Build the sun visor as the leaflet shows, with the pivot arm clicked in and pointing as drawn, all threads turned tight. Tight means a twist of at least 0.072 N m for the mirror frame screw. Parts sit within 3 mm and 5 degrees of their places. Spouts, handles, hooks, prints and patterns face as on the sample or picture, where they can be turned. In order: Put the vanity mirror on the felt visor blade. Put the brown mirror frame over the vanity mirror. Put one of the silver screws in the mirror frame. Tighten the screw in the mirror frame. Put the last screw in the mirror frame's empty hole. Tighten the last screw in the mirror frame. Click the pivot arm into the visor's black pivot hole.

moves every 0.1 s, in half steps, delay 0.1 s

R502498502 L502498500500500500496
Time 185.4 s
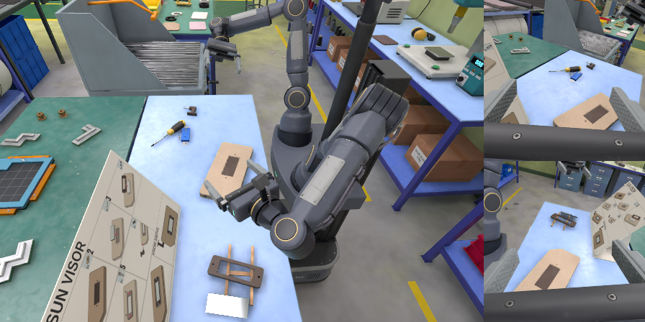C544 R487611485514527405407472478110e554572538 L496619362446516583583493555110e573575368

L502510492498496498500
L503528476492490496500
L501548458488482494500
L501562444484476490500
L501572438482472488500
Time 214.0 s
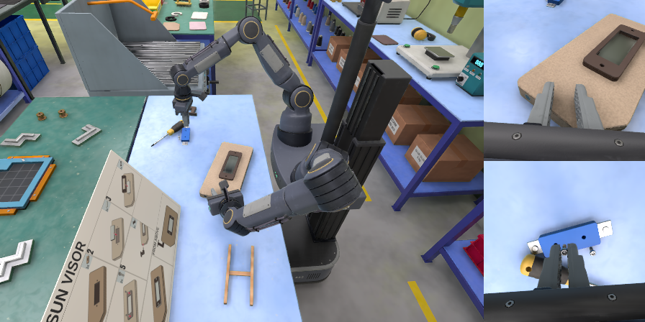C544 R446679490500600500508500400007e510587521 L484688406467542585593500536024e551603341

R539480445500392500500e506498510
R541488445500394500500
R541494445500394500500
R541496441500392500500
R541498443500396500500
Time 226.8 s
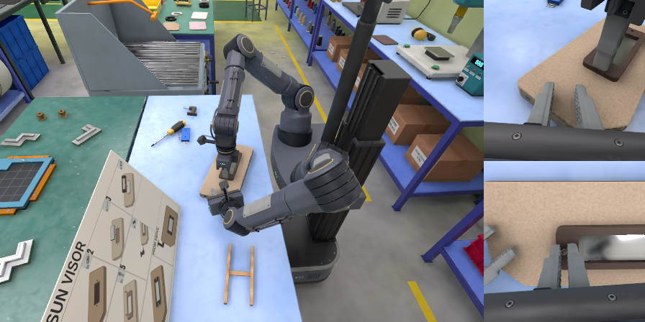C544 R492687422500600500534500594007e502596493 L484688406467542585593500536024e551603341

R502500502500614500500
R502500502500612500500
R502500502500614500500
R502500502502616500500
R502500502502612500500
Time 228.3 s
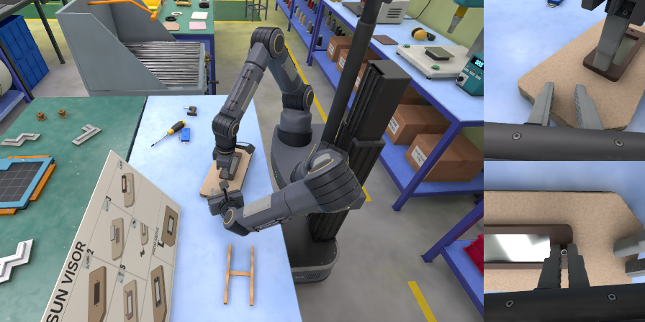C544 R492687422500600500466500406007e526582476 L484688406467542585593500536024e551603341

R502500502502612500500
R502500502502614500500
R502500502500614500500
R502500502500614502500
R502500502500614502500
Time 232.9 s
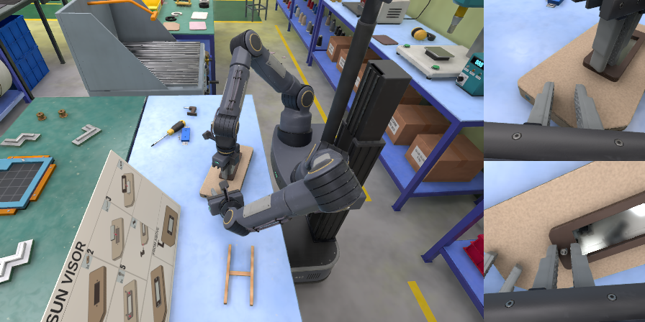C544 R492687422500600500533500594014e506593490 L484688406467542585593500536024e551603341

R500498502500386500500
R502500500498386500500
R502500502500384500500
R502498502500392500500e472534517
R502498502500432500500
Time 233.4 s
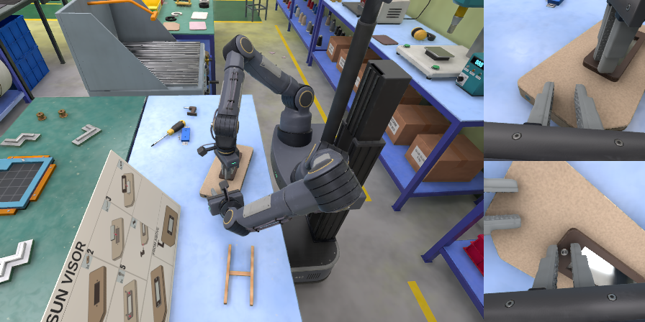C544 R492687422500600500436500577014e499600495 L484688406467542585593500536024e551603341

hold
hold
R502500500500500500486
hold
hold
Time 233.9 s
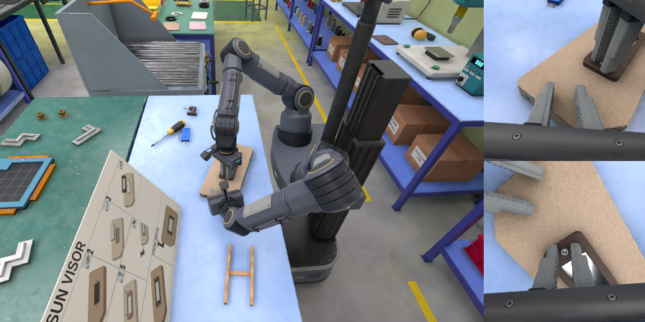C544 R492687422500600500428500569014e498601495 L484688406467542585593500536024e551603341

hold
hold
hold
R502498502498508500500
R502498502498546500500
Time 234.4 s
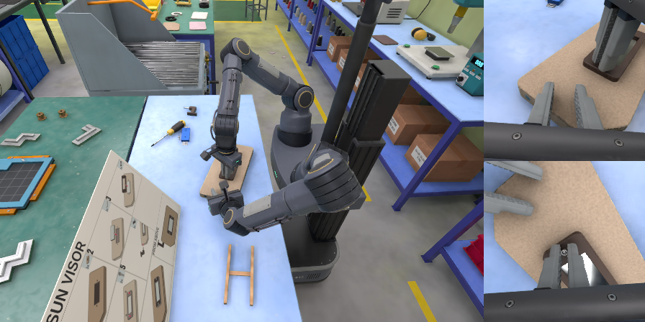C544 R492687422500600500429500571007e498601495 L484688406467542585593500536024e551603341

R502498502500588500500
R502500502500608500500
R502500502500612500500
R502500502500614500500
R502500502500614500500e520480484
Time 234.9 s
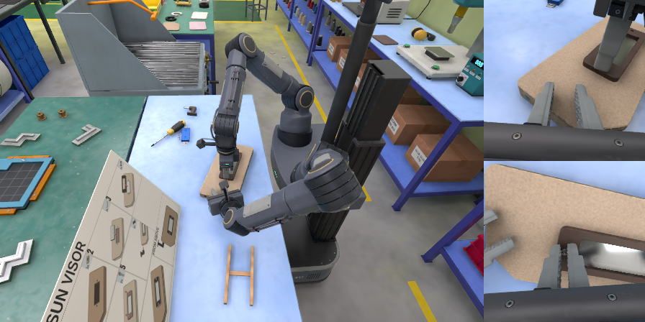C544 R492687422500600500515500599007e504594492 L484688406467542585593500536024e551603341

R502500502500614500500
R502500502500614500500
R502500502500614500500
R502500502500614500500
R502500502500614500500
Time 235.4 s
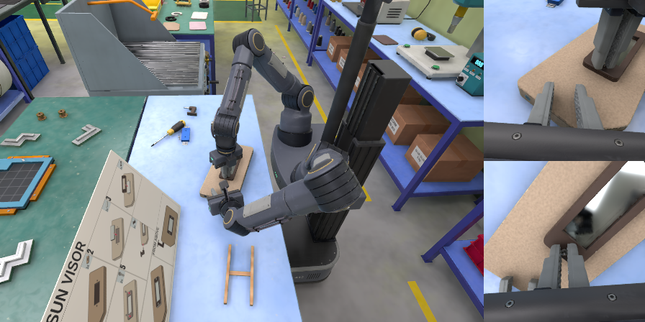C544 R492687422500600500593500537007e511589487 L484688406467542585593500536024e551603341

R502500502500612500500
R502500502500612500500
R502500502500612500500
R502500502500614500500
R502500502500614500500
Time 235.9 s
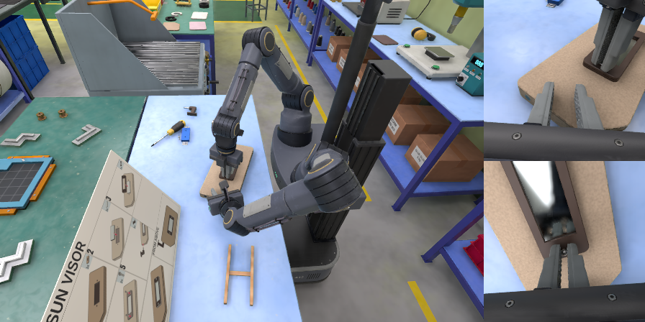C544 R492687422500600500578500438007e519584481 L484688406467542585593500536024e551603341

R502500502500612500500
R502500502500612500500
R502500502500612500500
R502500502500612500500
R502500502500614500500
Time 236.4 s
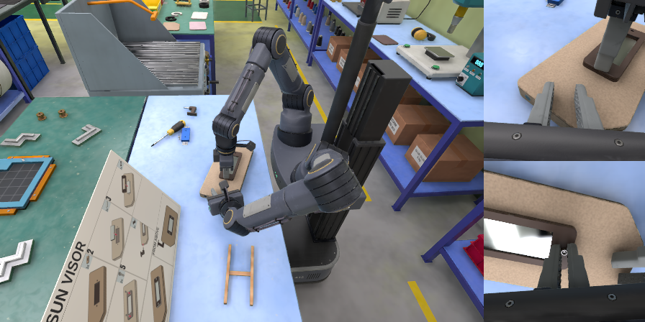C544 R492688422500600500487500401007e527582474 L484688406467542585593500536024e551603341

R502500502500614500500
R502500502500614500500
R502500502500612500500
R502500502500616500500
R502500502500614500500
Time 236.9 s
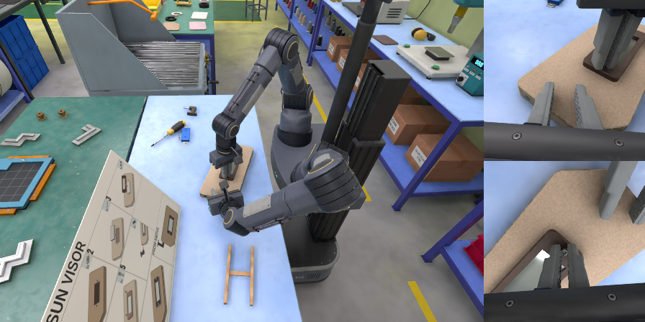C544 R492688422500600500408500461007e536582467 L484688406467542585593500536024e551603341

R502500502502614500500
R502500502502612500500
R502500502500614500500
R502500502500604502500
R502498502500566502500
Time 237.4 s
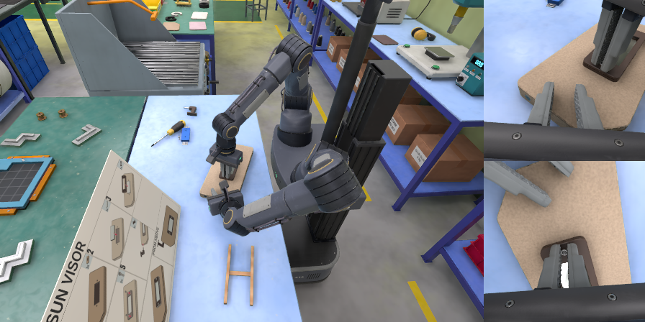C544 R492688422500600500419500559007e546584458 L484688406467542585593500536024e551603341

hold
hold
hold
R502498502500500500510
R502498502500500500508
hold
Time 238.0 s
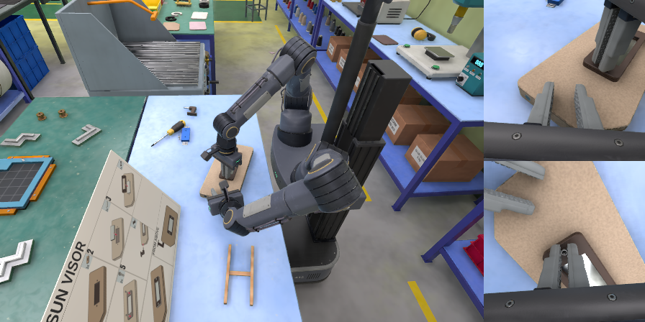C544 R492687422499600500426500567014e547584457 L484688406467542585593500536024e551603341

R502500502
R500500502500476500500
R500500502500432500500
R500498502500398500500
R502498502500390500500
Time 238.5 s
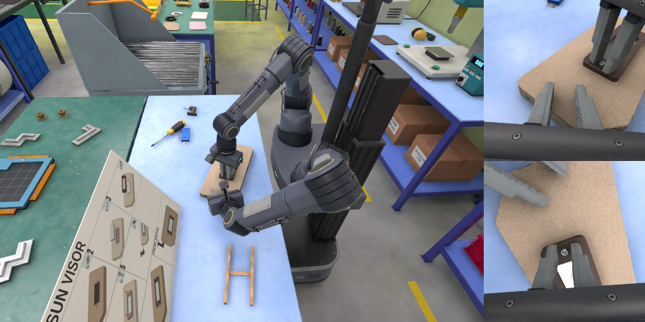C544 R492688422500600500405500530015e543583461 L484688406467542585593500536024e551603341

R502498502500390500500
R502498502500388500500
R502498500500390500500
R502498500500390500500
R502500502500388500500
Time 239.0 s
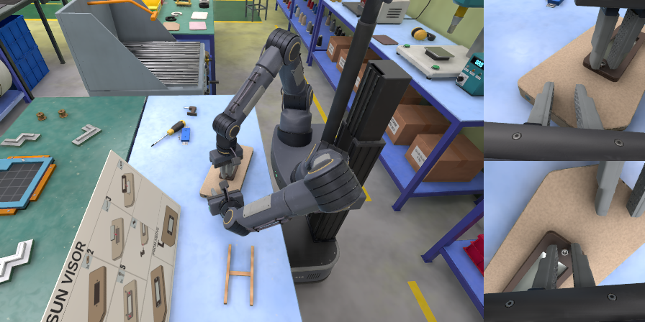C544 R492688422500600500425500434015e534581469 L484688406467542585593500536024e551603341

R502500502500390500500
R500498502500390500500
R500498502500390500500
R502500502500388500500
R502500502500388500500
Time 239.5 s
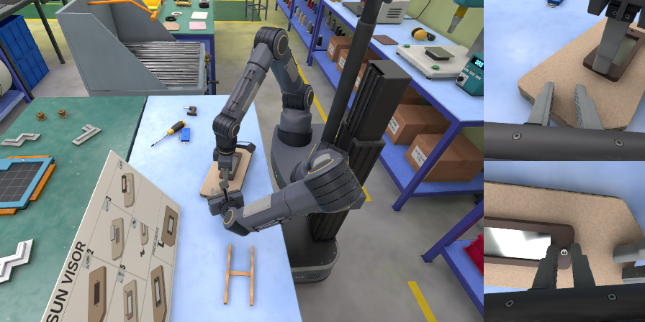C544 R492688422499600500516500401015e525582476 L484688406467542585593500536024e551603341

R502498502500388500500
R502498502500390500500
R502498502502388500500
R502500502502386500500
R500500502500390500500
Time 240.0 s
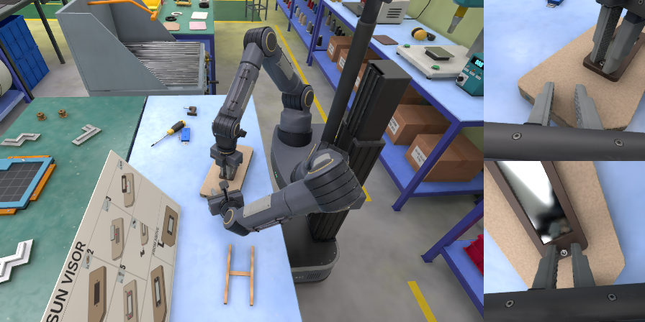C544 R492687422500600500593501463015e517585483 L484688406467542585593500536024e551603341

R502500502500388500500
R502500502500388500500
R502500502500388500500
R500498502500388500500
R502498502500388500500
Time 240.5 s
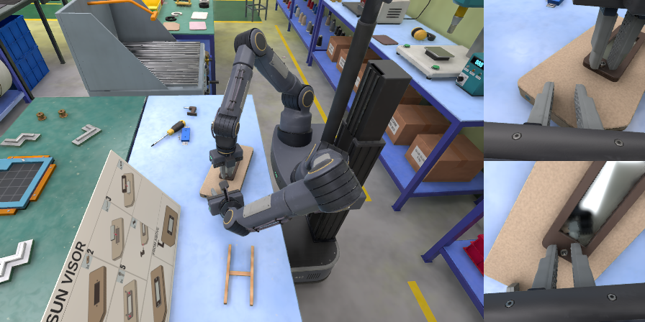C544 R492688422500600500579500561015e509590488 L484688406467542585593500536024e551603341

R502498500500388500500
R502500502500388500500
R500500502500412500500
R502500502500458500500
hold
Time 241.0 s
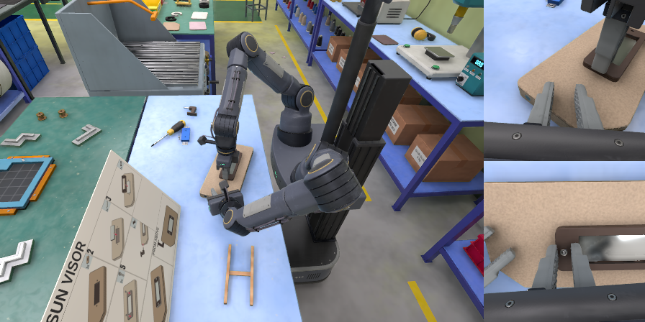C544 R492688422500600500511500599015e504594492 L484688406467542585593500536024e551603341

hold
R500498502500500500485
hold
hold
hold
hold
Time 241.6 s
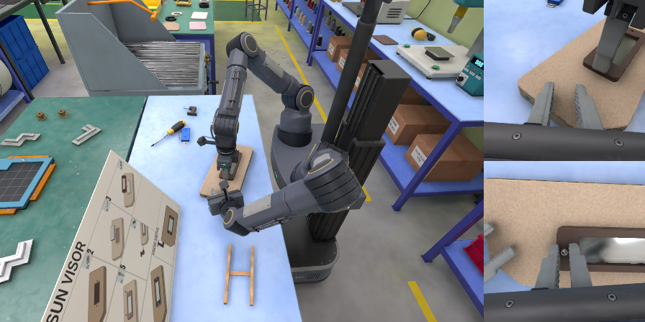C544 R492688422500600500511500599008e504595492 L484688406467542585593500536024e551603341

hold
R502500502500522500500
R502500502500564500500
R502500502500594500500
R502500502500602500500
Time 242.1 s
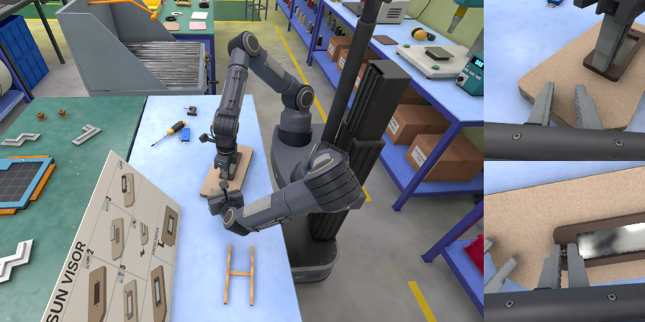C544 R492688422500600500548500588007e506592490 L484688406467542585593500536024e551603341

R502500502500604500500
R502500502500604500500
R502498502500604500500
R502498502500604500500
R502498502500604500500
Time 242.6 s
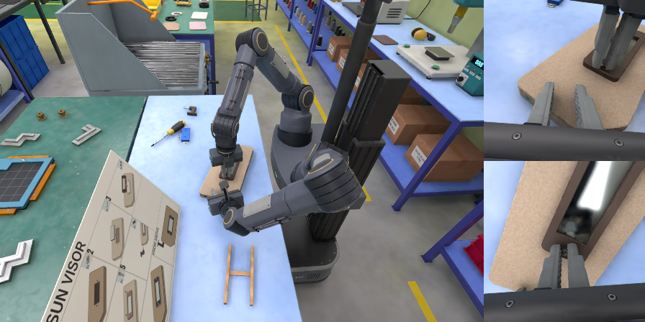C544 R492688422500600500599500512007e513587485 L484688406467542585593500536024e551603341

R502498502500604500500
R502498502500602500500
R502498502500602500500
R502498502500600500500
R502498502500604500500
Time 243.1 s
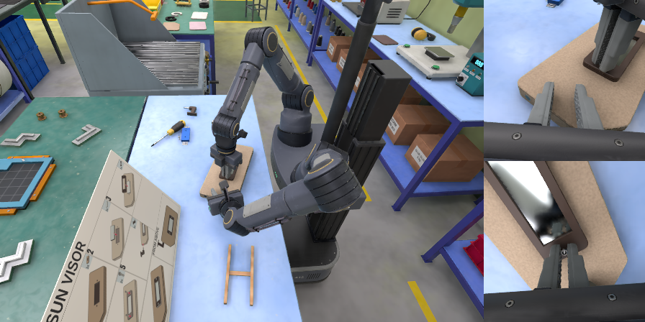C544 R492688422500600500568500426007e521584480 L484688406467542585593500536024e551603341

R502498502500606500500
R502498502500602500500
R502498502500602500500
R502498502500604500500
R502498502500604500500
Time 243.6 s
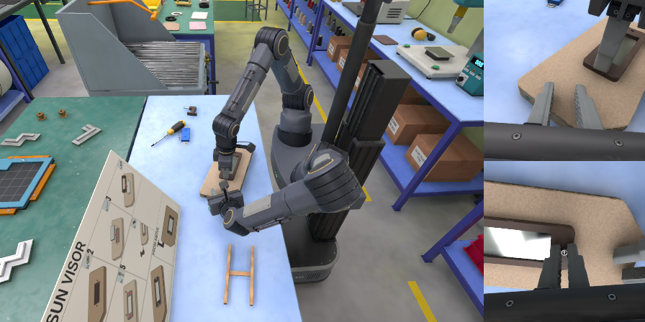C544 R492688422500600500478500403007e529582473 L484688406467542585593500536024e551603341

R502498502500602500500
R502498502500602500500
R502498502500602500500
R502498502500580500500
R502498502500540500500
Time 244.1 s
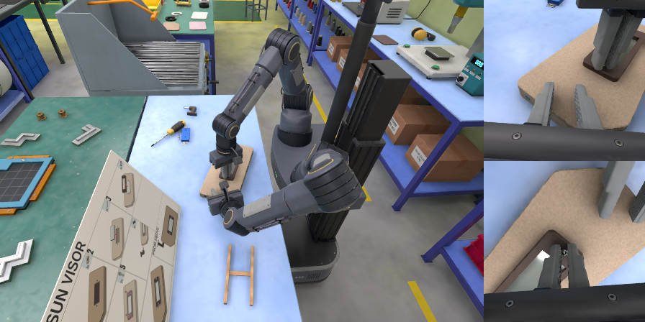C544 R492688422500600500410500456007e537582466 L484688406467542585593500536024e551603341

hold
hold
R502498502500500500510
R502498502500500500507
hold
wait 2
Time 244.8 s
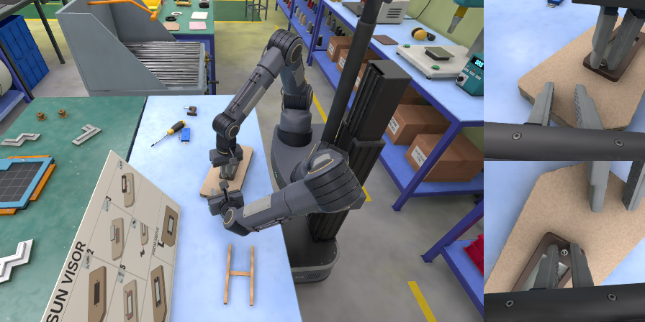C544 R492688422500600500408500460014e537582466 L484688406467542585593500536024e551603341

hold
R500498502500492500500
R500500502500456500500
R502500502500418500500
R502498502500400500500
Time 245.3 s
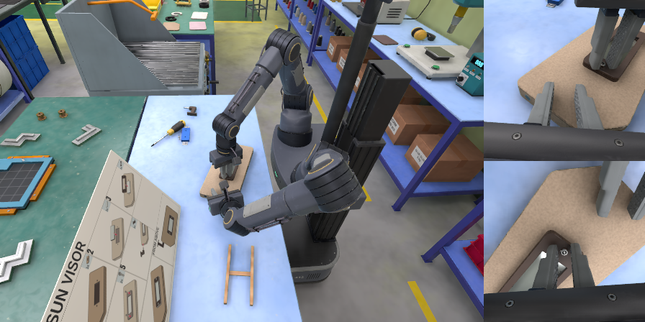C544 R492688422500600500424500434014e534582468 L484688406467542585593500536024e551603341

R502498502500394500500
R500498502500396500500
R502498502500396500500
R502498500500394500500
R502500502500396500500
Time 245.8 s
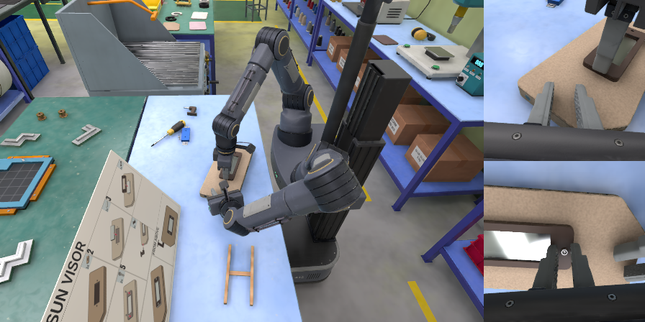C544 R492688422500600500512500401014e526582475 L484688406467542585593500536024e551603341

R500500502500396500500
R502498502500394500500
R502498502500394500500
R502498502500394500500
R502500502500394500500
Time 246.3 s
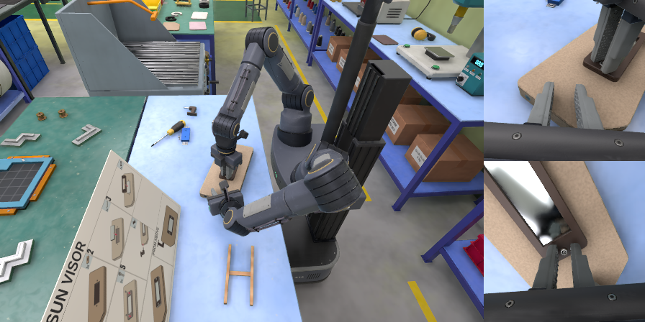C544 R492687422500600500589500454014e518585482 L484688406467542585593500536024e551603341

R502500502500396500500
R502500502500396500500
R502500502500394500500
R502498502500398500500
R500498500500396500500
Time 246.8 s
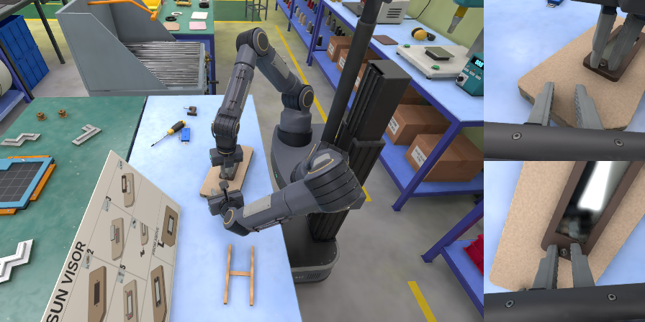C544 R492688422500600500589500546014e511589487 L484688406467542585593500536024e551603341

R500498502500396500500
R502500502500394500500
R502500502500394500500
R502500500500396500500
R502498502500394500500
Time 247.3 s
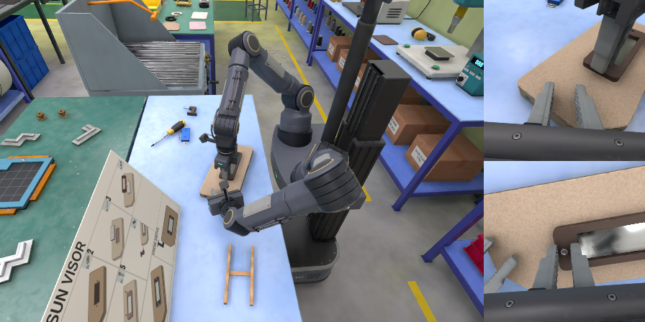C544 R492688422500600500512500599014e504594491 L484688406467542585593500536024e551603341

R502498502500402500500e474528517
R502500502500440500500
R500500502500478500500
hold
R502498502500500500486
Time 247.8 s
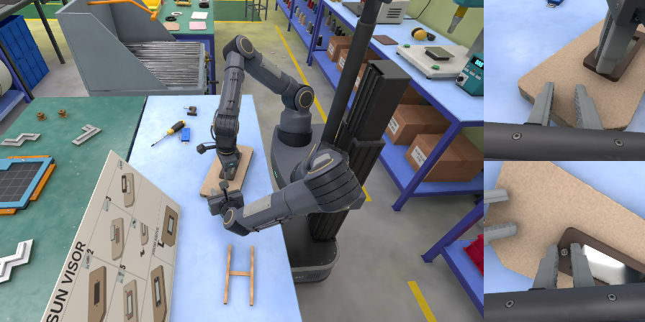C544 R492688422500600500465500594014e501598494 L484688406467542585593500536024e551603341

hold
hold
hold
R502498502498508500500
R502498502498544500500
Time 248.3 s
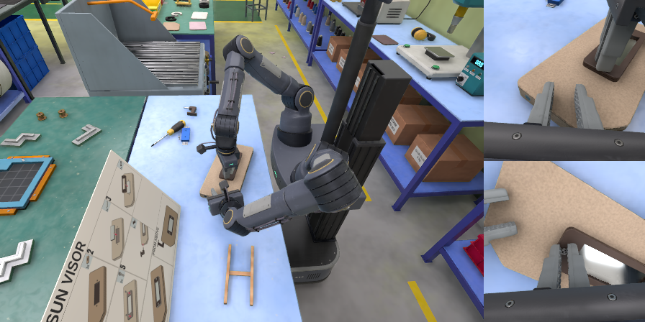C544 R492688422500600500467500594007e501598494 L484688406467542585593500536024e551603341

R502500502500582500500
R502498502500600500500
R502498502500604500500
R502498502500602500500
R502498502500604500500
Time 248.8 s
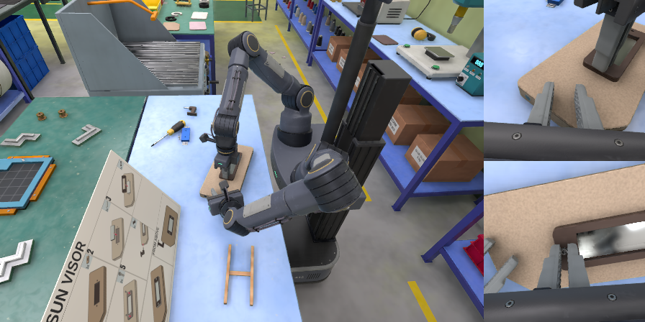C544 R492688422500600500550500586007e507592490 L484688406467542585593500536024e551603341

R502498502500604500500
R502498502500606500500
R502498502500606500500
R502498502500604500500
R502498502500604500500
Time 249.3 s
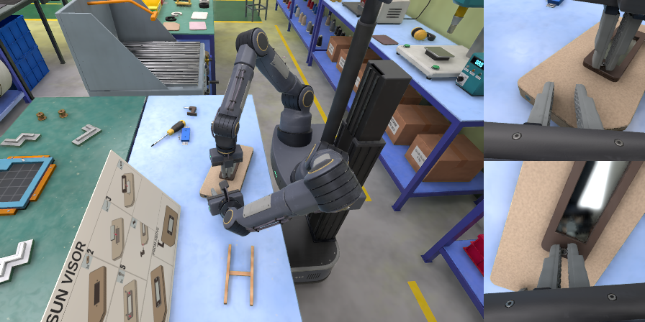C544 R492688422500600500600500509007e514587485 L484688406467542585593500536024e551603341

R502498502500604500500
R502498502500604500500
R502498502500602500500
R502498502500602500500
R502498502500606500500
